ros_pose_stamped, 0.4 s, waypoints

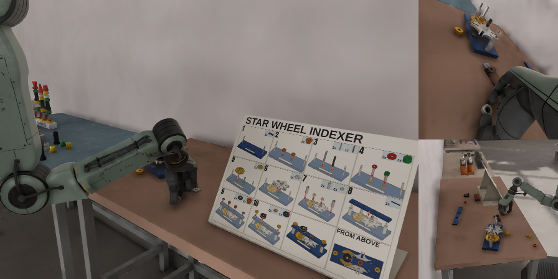R 472 13 2, 0 0 -100, 65 76 0, 15, tips 22 32 129, 23 81 130, 8 52 89, -13 48 79. Base. Camera 107 -821 442, 47 84 -27, 87 -49 -1
pose: {position: {x: 0.4717, y: 0.0133, z: 0.0021}, orientation: {x: 0.346, y: 0.938, z: -0.001, w: 0.001}}
gripper: {position: 0.0154}
thumb: {thumb_x: 0.0220, thumb_y: 0.0323, thumb_z: 0.1288}
index: {index_x: 0.0230, index_y: 0.0813, index_z: 0.1301}
middle: {middle_x: 0.0083, middle_y: 0.0522, middle_z: 0.0891}
ring: {ring_x: -0.0135, ring_y: 0.0484, ring_z: 0.0792}
base: {forward: 0.0000, left: 0.0000, turn_left: 0.000}

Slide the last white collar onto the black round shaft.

gripper: {position: 0.0086}
thumb: {thumb_x: 0.0221, thumb_y: 0.0359, thumb_z: 0.1288}
index: {index_x: 0.0233, index_y: 0.0743, index_z: 0.1312}
middle: {middle_x: 0.0083, middle_y: 0.0522, middle_z: 0.0892}
ring: {ring_x: -0.0135, ring_y: 0.0484, ring_z: 0.0789}
base: {forward: 0.0002, left: 0.0000, turn_left: 0.000}
